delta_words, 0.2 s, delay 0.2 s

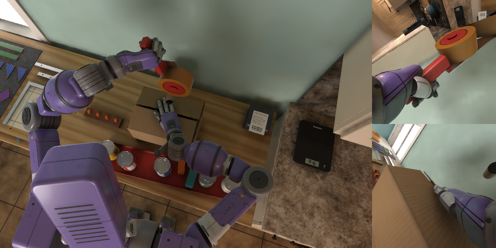R -69 1009 372, 0 94 33, -29 -31 91, 29, tips 54 105 73, 27 145 94, 4 153 102, -18 145 97. L -83 591 479, 32 7 95, -95 5 31, 0, tips 36 -74 95, 20 -41 111, 5 -32 74, -8 -26 72. Base. Camera 1219, 1 94 34, 100 -1 0

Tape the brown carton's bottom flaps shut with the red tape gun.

R down 24 tipaway 1 open 1t503497503i500497505m500499501r500500500 L right 76 down 11 near 21 tipaway 2 tipleft 8t500484480i499507496m500499497r500501497 B500500500
